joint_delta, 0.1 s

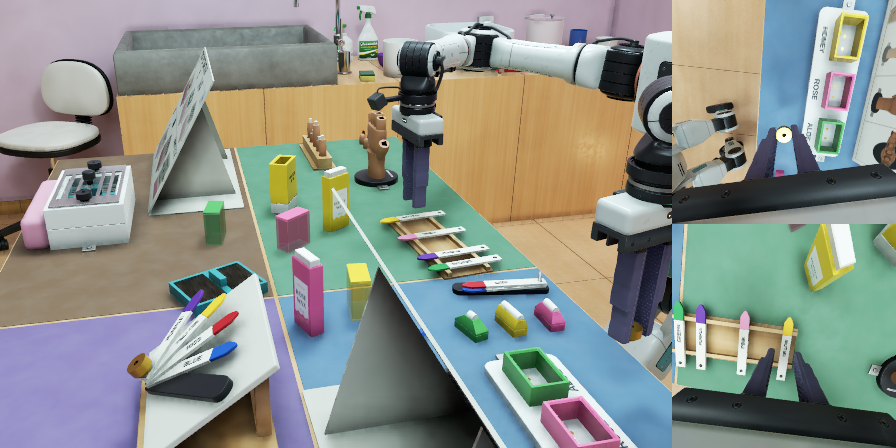R joints 97 67 -92 103 -86 94 -134, 442 -357 876, 0 1 -100, -16 -99 -1, 34. L joints 124 32 -126 89 -60 76 133, 506 199 913, 0 0 -100, 100 -1 0, 25. Torso joints 270. Base. Camera 1124 647 1342, -42 -82 -40, -89 46 -1

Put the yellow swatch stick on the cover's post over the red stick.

R482503492507481479501500 L501500500500500500501475 B500500500
